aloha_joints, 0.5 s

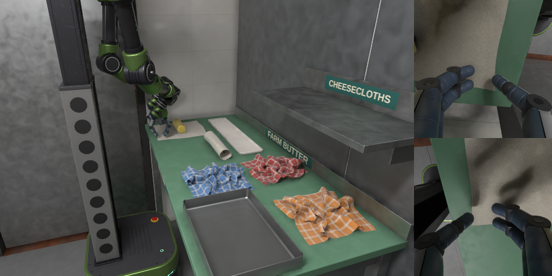R joints -57 8 63 33 -95 52, 227 114 831, 0 0 -100, 100 1 0, 25, tips 0 -22 146, 12 21 147, -12 21 147. L joints 20 -17 88 -13 -109 -20, 234 302 830, 0 0 -100, -100 0 0, 24, tips 0 21 146, 12 -20 147, -12 -20 147. Torso joints 827. Base. Camera 36 -1312 1393, 28 88 -39, 95 -31 -1
[0.352, -0.299, 1.540, -0.230, -1.897, -0.349, 0.19, 0.000, 0.021, 0.146, 0.012, -0.020, 0.147, -0.012, -0.020, 0.147, -0.994, 0.135, 1.098, 0.570, -1.650, 0.910, 0.20, 0.000, -0.022, 0.146, 0.012, 0.021, 0.147, -0.012, 0.021, 0.147, 0.827, 0.000, 0.000, 0.000]

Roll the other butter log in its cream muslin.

[0.352, -0.278, 1.477, -0.227, -1.856, -0.338, 0.19, 0.000, 0.022, 0.146, 0.012, -0.020, 0.147, -0.012, -0.020, 0.147, -0.988, 0.164, 1.012, 0.566, -1.604, 0.874, 0.20, 0.000, -0.022, 0.146, 0.012, 0.021, 0.147, -0.012, 0.021, 0.147, 0.827, 0.000, 0.000, 0.000]
